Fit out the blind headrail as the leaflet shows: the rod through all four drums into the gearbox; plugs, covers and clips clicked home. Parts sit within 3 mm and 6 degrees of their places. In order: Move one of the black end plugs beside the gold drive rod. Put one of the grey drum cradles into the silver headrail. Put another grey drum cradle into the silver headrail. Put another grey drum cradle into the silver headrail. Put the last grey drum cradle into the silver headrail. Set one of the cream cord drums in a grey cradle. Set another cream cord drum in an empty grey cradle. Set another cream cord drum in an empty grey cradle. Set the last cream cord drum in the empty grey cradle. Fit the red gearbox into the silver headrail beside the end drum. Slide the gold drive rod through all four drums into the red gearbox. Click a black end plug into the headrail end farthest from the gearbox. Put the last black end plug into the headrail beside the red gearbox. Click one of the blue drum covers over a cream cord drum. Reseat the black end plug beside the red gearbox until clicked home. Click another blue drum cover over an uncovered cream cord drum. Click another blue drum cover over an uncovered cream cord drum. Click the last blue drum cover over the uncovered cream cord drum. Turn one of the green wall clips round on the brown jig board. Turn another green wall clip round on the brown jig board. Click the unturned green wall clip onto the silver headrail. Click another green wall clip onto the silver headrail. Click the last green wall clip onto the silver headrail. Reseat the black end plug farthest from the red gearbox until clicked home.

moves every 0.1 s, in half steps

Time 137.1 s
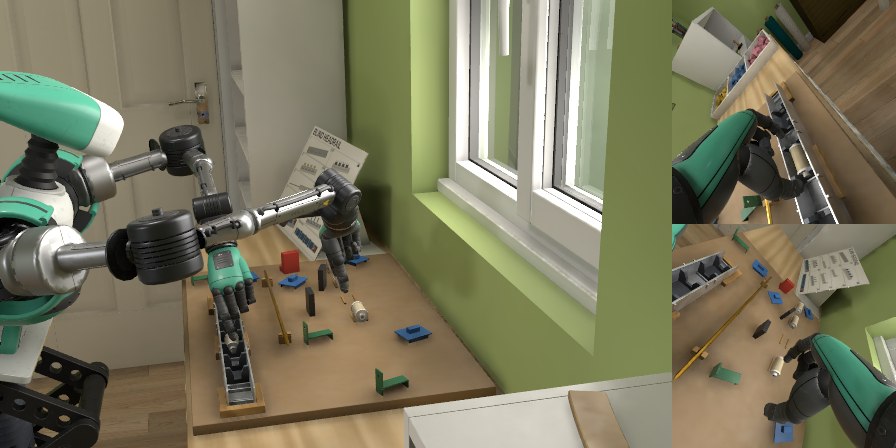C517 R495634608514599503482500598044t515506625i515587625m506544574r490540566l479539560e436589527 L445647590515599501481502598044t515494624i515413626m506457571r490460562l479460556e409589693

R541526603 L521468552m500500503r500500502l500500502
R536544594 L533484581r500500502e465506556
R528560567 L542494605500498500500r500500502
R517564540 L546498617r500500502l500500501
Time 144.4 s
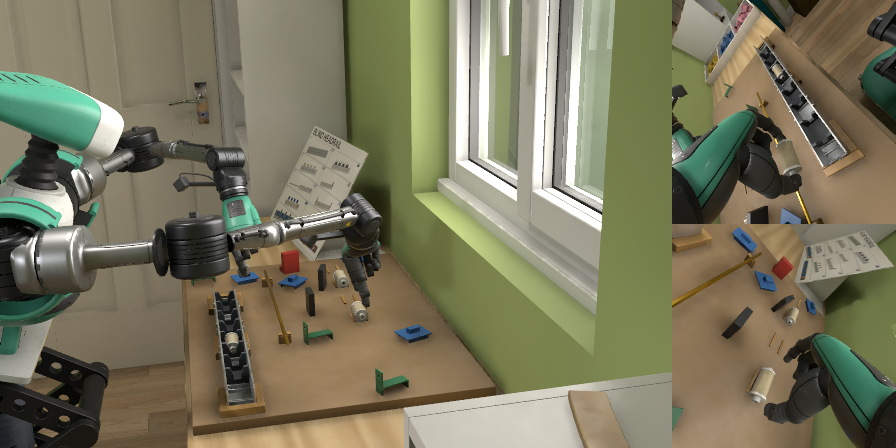C517 R504652629515599503481500598044t515506625i515587625m506544574r490540566l479539560e441599553 L442640646512598518481485597033t515487624i515422625m506455562r490457556l478458550e378594724

L442522436504500502500e514490492
L461532457
L480536478501500502500
L491530492
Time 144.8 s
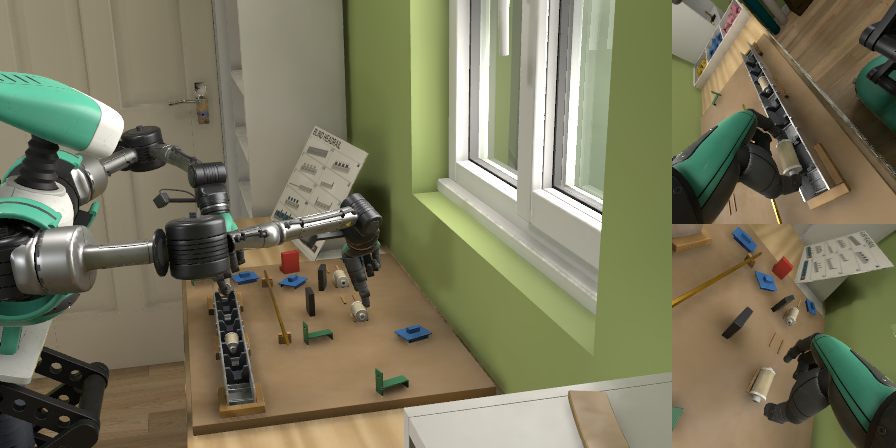C517 R504652629515599503481500598044t515506625i515587625m506544574r490540566l479539560e441599553 L435647638511597520480482596033t515487624i515422625m506455562r490457556l478458550e380593722

hold
L499502498
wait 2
L500500500499500498500
L502504499497502500500
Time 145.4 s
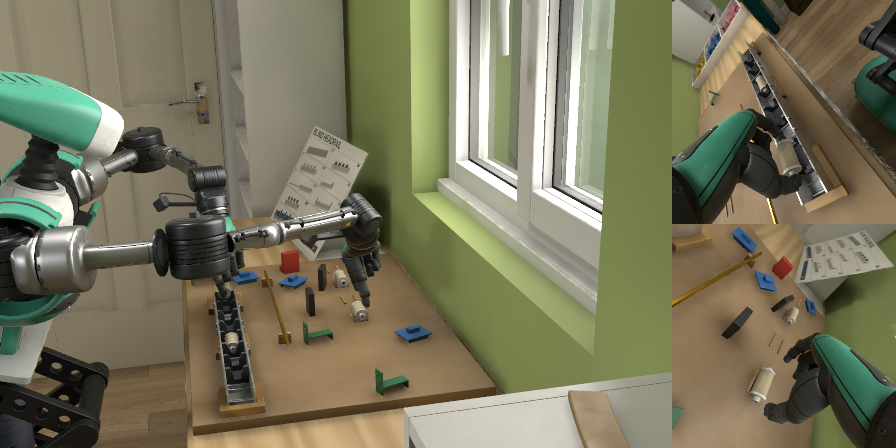C517 R504652629515599503481500598044t515506625i515587625m506544574r490540566l479539560e441599553 L435648638511597519480483597033t515487624i515422625m506455562r490457556l478458550e380594722

L502506499497502500500
L502508499
L500510500
L500512500
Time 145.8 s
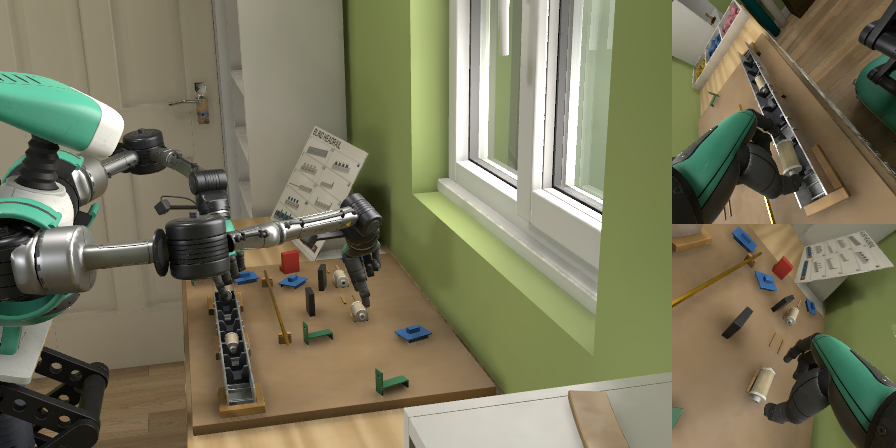C517 R504652629515599503481500598044t515506625i515587625m506544574r490540566l479539560e441599553 L435650638511598518481484597033t515487624i515422625m506455562r490457556l478458550e380595722

L500510500
L500506497
L500504497493500498500
L498506501483500495500
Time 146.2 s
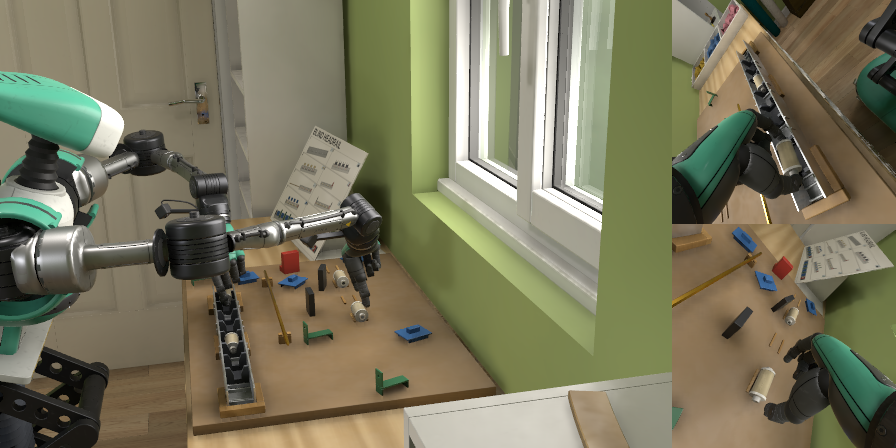C517 R504652629515599503481500598044t515506625i515587625m506544574r490540566l479539560e441599553 L436652637512598517481486597033t515487624i515422625m506455562r490457556l478458550e380596723

L497508505478498495500
L497510505481500495500
L499512506488500497500
L500512503492500499500
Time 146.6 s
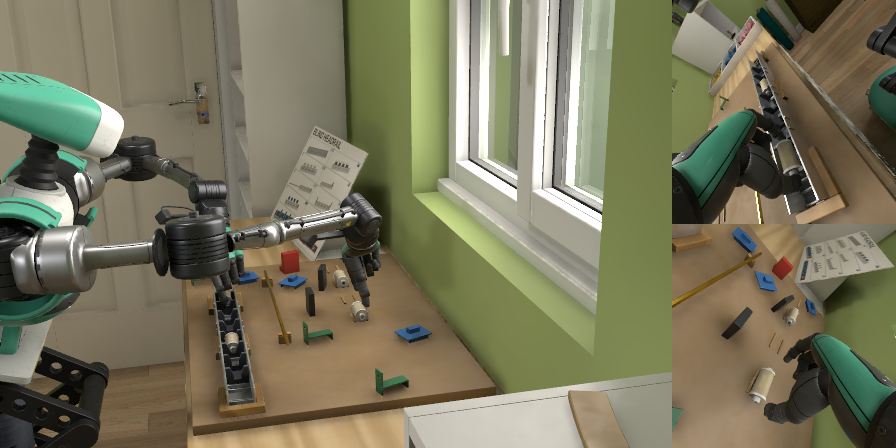C517 R504652629515599503481500598044t515506625i515587625m506544574r490540566l479539560e441599553 L435654638515599504481499598033t515487624i515422625m506455562r490457556l478458550e374600726

L500512500494500499500
L500510500
L500510500
L499508498
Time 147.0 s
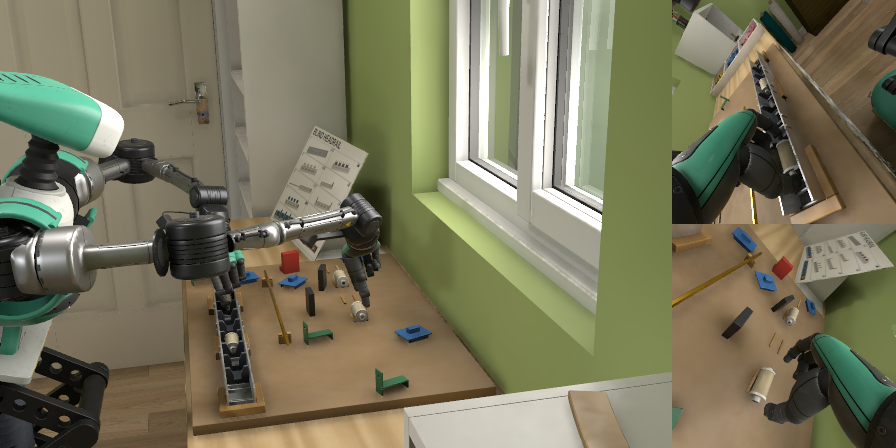C517 R504652629515599503481500598044t515506625i515587625m506544574r490540566l479539560e441599553 L435657638515599501481502598033t515487624i515422625m506455562r490457556l478458550e373602726

hold
hold
R495504491 L500502500
R490510485
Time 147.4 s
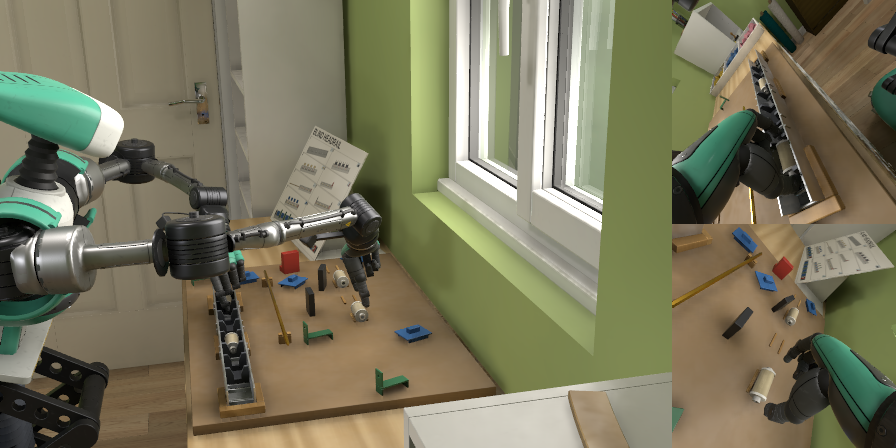C517 R504652629515599503481500598044t515506625i515587625m506544574r490540566l479539560e441599552 L435657638515599501481502598033t514487624i515422625m506455562r490457556l478458550e373602726

R492520486
R496526495
R500526500
R500522500
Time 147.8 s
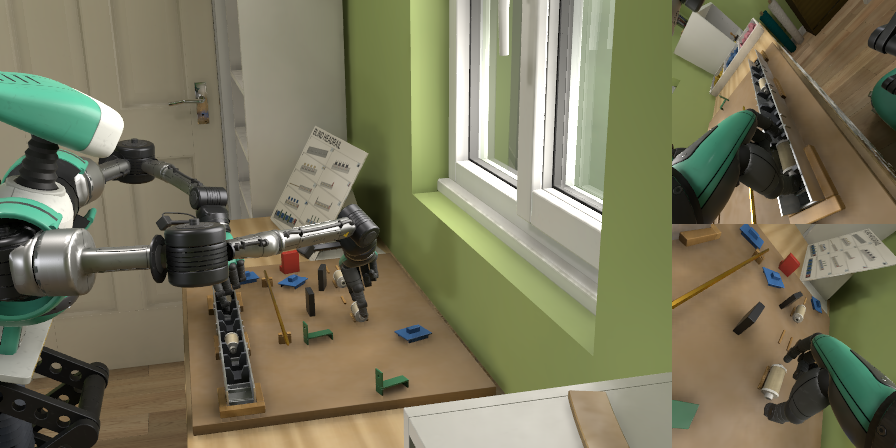C517 R503657627515599503481500598044t515506625i515587625m506544574r490540566l479539560e441601549 L435657638515599501481502598033t514487624i515422625m506455562r490457556l478458550e373602726

R500516500
R500510500
hold
R500502500
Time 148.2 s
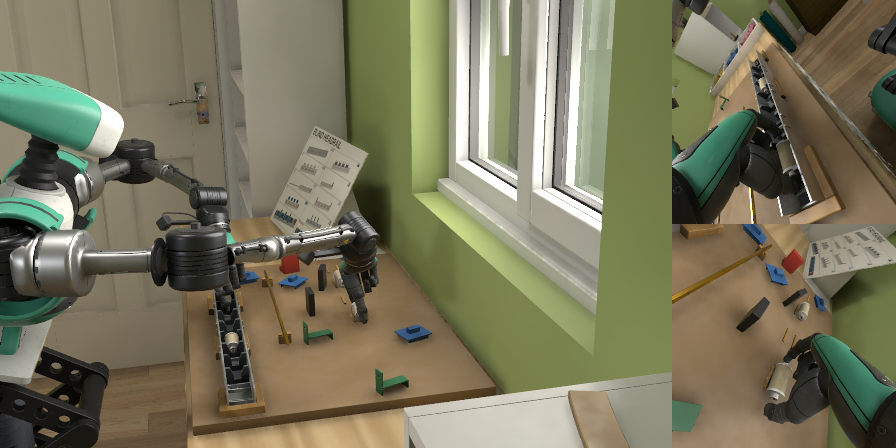C517 R503660627515599503481500598044t515506625i515587625m506544574r490540566l479539560e441602549 L435657638515599501481502598033t514487624i515422625m506455562r490457556l478458550e373602726

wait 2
Rt500502500i500497500 L500500500t501491499i501508499
Rt500504500i500494500 Lt500497500i500503500
Lt500501500i500499500
Rt500504500i500495500 Lt500501500i500499500
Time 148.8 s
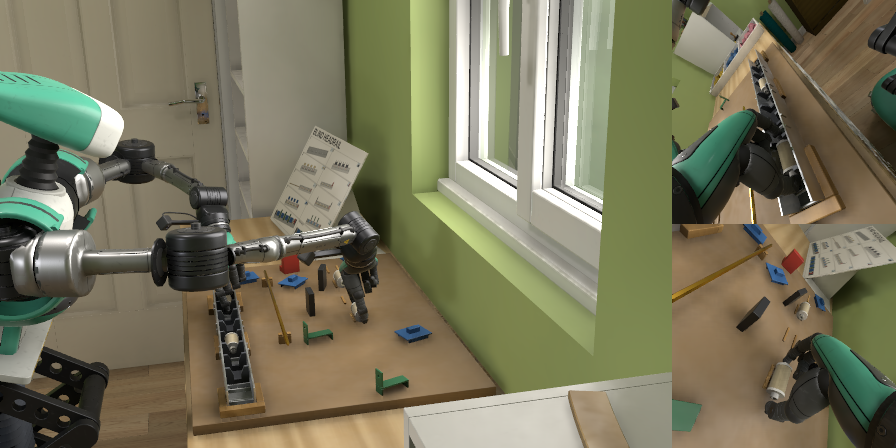C517 R503660627515599503481500598039t515509625i515582625m506544574r490540566l479539560e441602549 L435657638515599501481502598035t514488624i515421625m506455562r490457556l478458550e373602726

Rt500503500i500495500 Lt500502500i500498500
Rt500503500i500495500 L500498500t500502500i500498500
Rt500499500i500499500 L500484500t500506500i500494500m500501502r500501501l500501501
Rt500503500i500497500m500500499r500500499 L500470500i500493500m500501505r500501502l501503503e497484502
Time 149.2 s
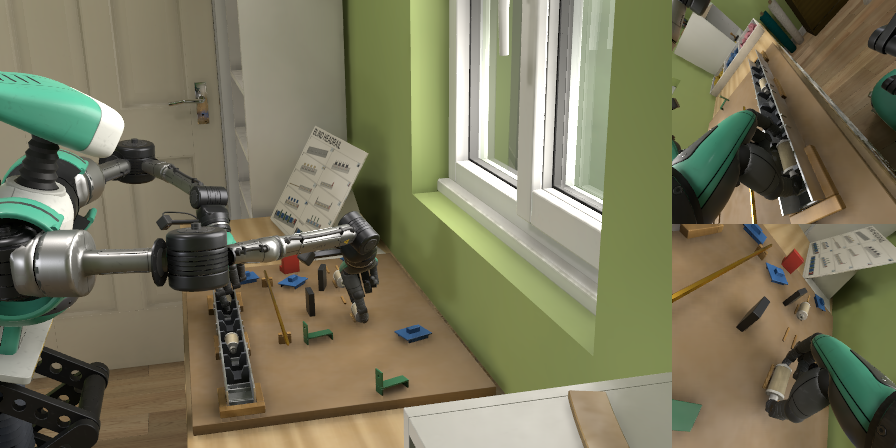C517 R503660627515599503481500598035t515511625i515579625m506544574r490540566l479539560e441602549 L436656638515599501481502598039t514491624i515418625m506455563r490457556l478458551e373601726

Rt501508499i501492499m500500497r500500497l500501498 L497462500t501503500i500495500m500501506r500502506l500501504
Rt501512499i501489499l501500497 L500460500m500500506r500501504l500501503
Rm500500497r500500497l501501497 L508456504m500500506r500501507l501500505
Rt500512499i501488499m500500497r500500497l501501497 L520456512m500501505l501501504
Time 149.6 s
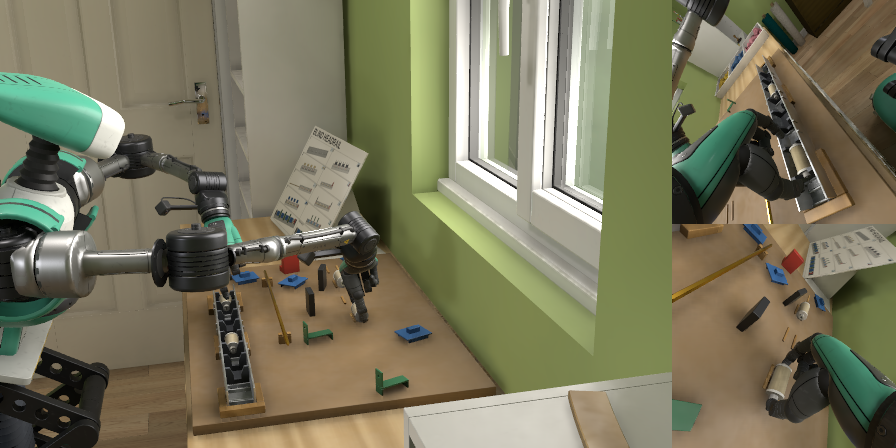C517 R503660627515599503481500598033t515512624i515578625m506544571r490540563l479539557e441603549 L436648638515599501481502598045t515494624i515413625m506456571r490459562l478461555e372598726

Rm500500497r500500497 L545468528r500501503l501500504
R500496500m500500497r500500497l500500498 L569482542501498502500r500500501l500500502
R500488500i501488498m500500497r500500497l500500498 L587494556m500500501r500500501e530498486
R499476498 L597498561e533496484
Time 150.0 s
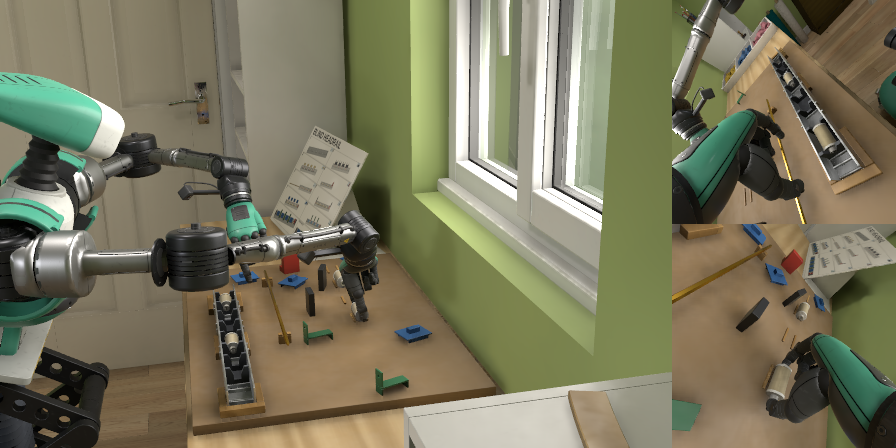C517 R503659627515599503481500598033t515512624i515577626m506544567r490540560l479540554e441602549 L449643647514599502480501598044t515494624i515413625m506457574r490460566l479461559e377598725

R496460498t501513499m500500497r500501498l500501498 L601500563
R491450492 L601502563502498499500
R479442476497500500500 L602502565
R463442456t501512499m500501498r500501498l500501499e491454431 L602500565e557502463
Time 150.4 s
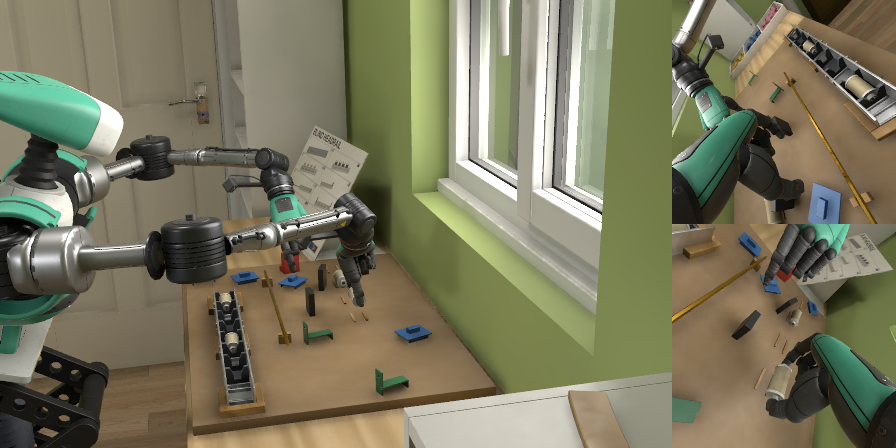C517 R501649625515599502481501598033t515512624i515577625m506544564r490541558l478541552e440597544 L471643660514599501480501598044t515494624i515413625m506457574r490460566l479461559e387599719

R442458433494500499500 L601498563503498498500e561498454
R427476417493500501500 L597500561e566502445
R421492410493500501500r499502499 L580516549e559510446
R421498410493498501500 L558532535
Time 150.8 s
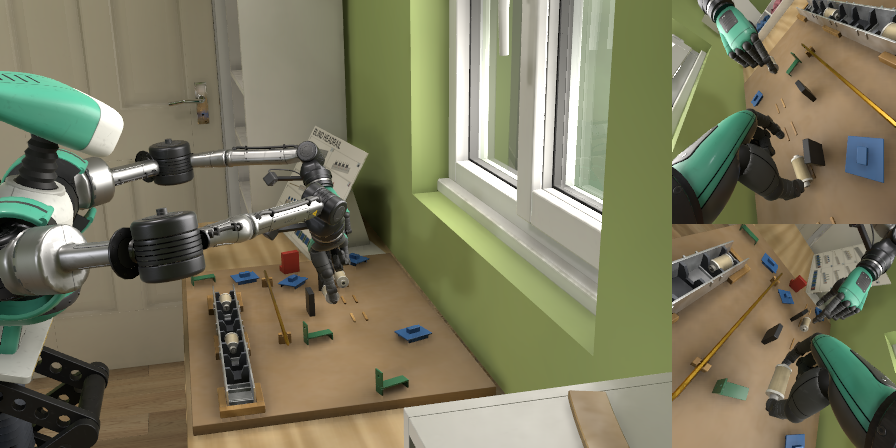C517 R487643609517599498481505598034t515512624i515577625m506545563r490542556l478542551e434589522 L491644672514599502479501598044t515494624i515413625m506457574r490460566l479461559e400600708

R419500411493498501500 L532538521
R418500409491500502500 L512536509
R420500408491500502500 L501522502
R420502408491500502500e430504418
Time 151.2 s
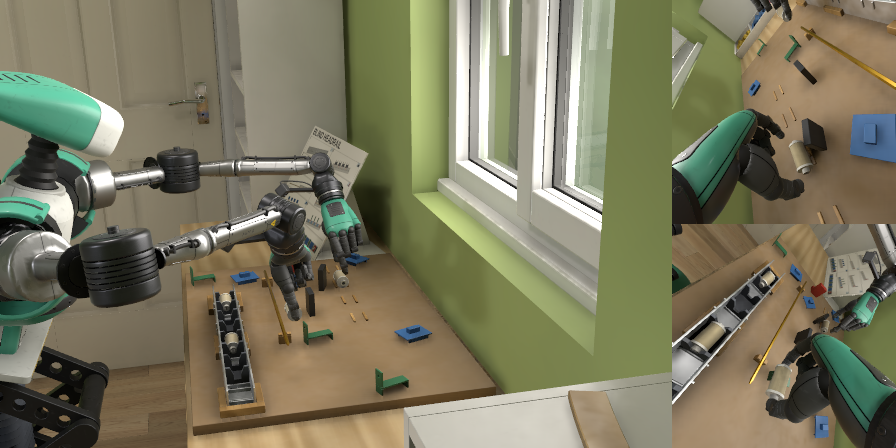C517 R470643590517598493481510598034t515512624i515577625m506545563r490543556l478542551e422589502 L495651675515599502479501598044t515494624i515413625m506457574r490460566l479461559e403603704

R421502410493498501500 L499500498
R423502413493498501500
R433508425493500501500
R447514440493500501500
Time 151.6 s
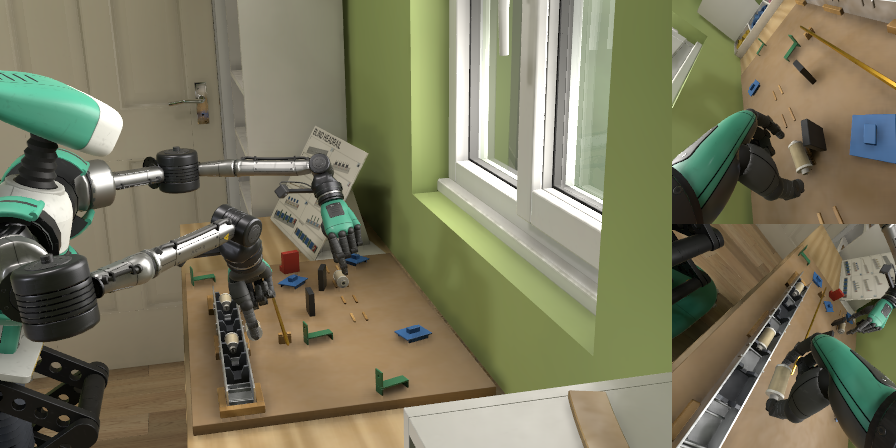C517 R455644572519598489481515597034t515512624i515577625m506545563r490543556l478542551e405593487 L495651674515599503479501598044t515494624i515413625m506457574r490460566l479461559e403603704

R467524462
R482530481
R494522492
R499508498498500501500
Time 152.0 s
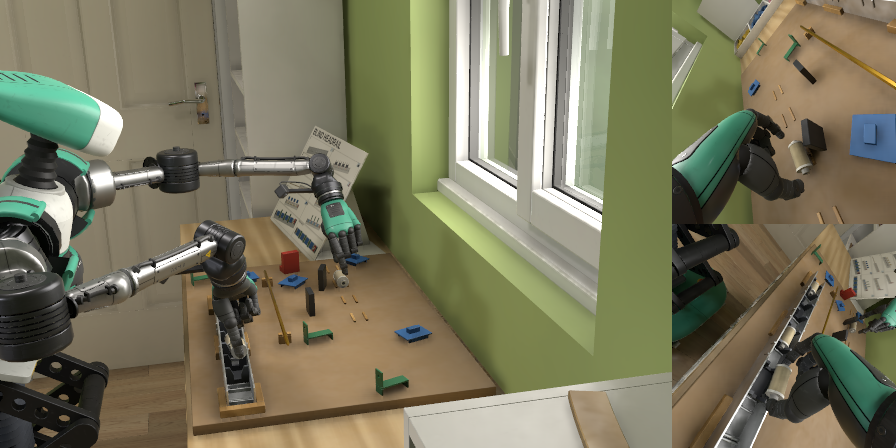C517 R450649567518597487480517597034t515512624i515577625m506545563r490543556l478542551e400597484 L495651674515599503479501598044t515494624i515413625m506457574r490460566l479461559e403603704

hold
hold
R498500497
R495502494
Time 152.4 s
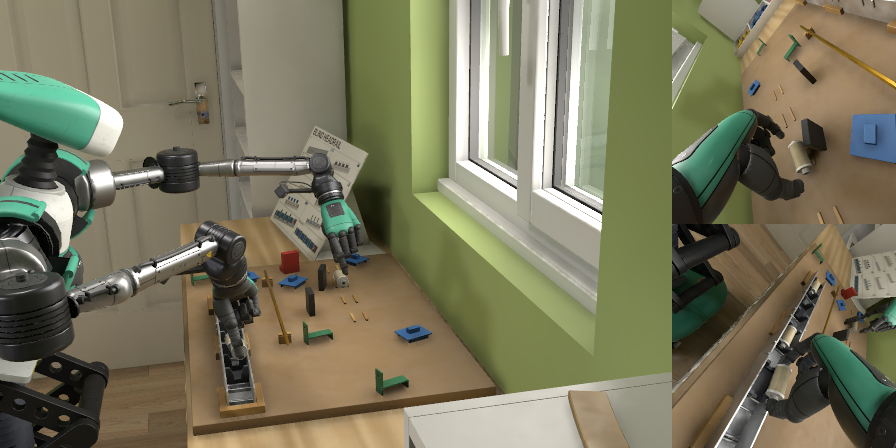C517 R450649567518597486480517597034t515512624i515577625m506545563r490543556l478542551e400597484 L495651674515599503479501598044t515494624i515413625m506457574r490460566l479461559e403603704

R492504493
R492504493501500502500
R493506495
R498510497
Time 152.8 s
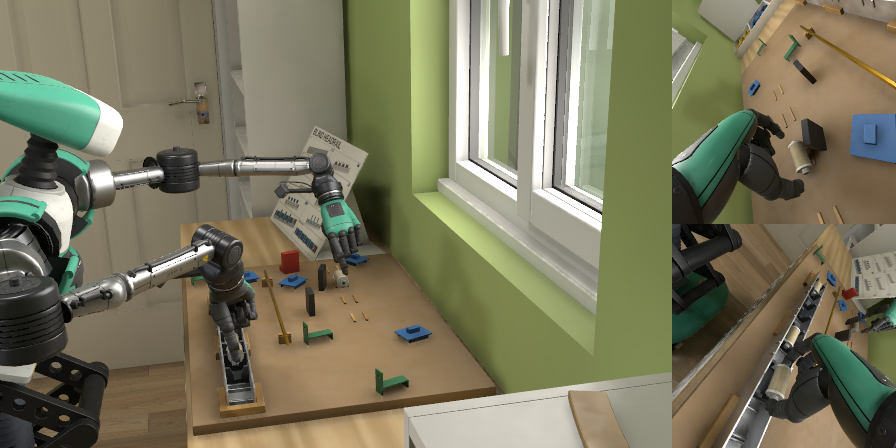C517 R448650565517598487480516597034t515512624i515577625m506545563r490543556l478542551e398598483 L495651674515599503479501598044t515494624i515413625m506457574r490460566l479461559e403603704

R500512500
R500510500
R498506501
R500504503503500500500
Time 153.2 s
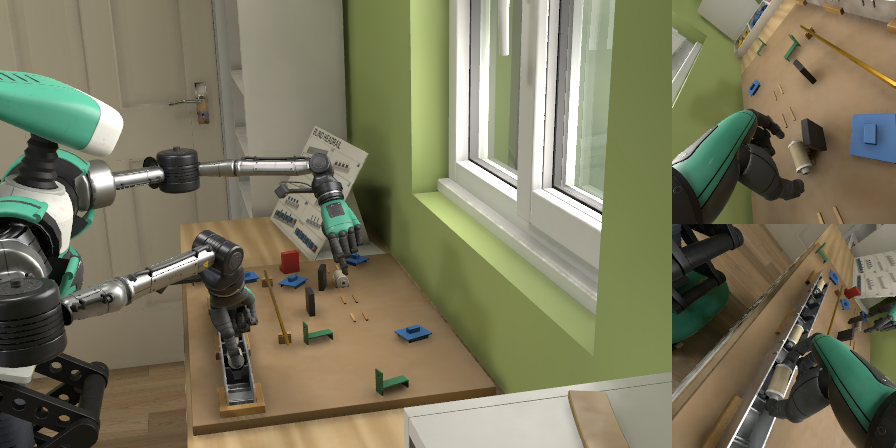C517 R448652565517598487480516597034t515512624i515577625m506545563r490543556l478542551e398598483 L495651674515599503479501598044t515494624i515413625m506457574r490460566l479461559e403603704

R500506500511500501500
R499508496521500504500
R499510493522500503500
R501512494517502502500
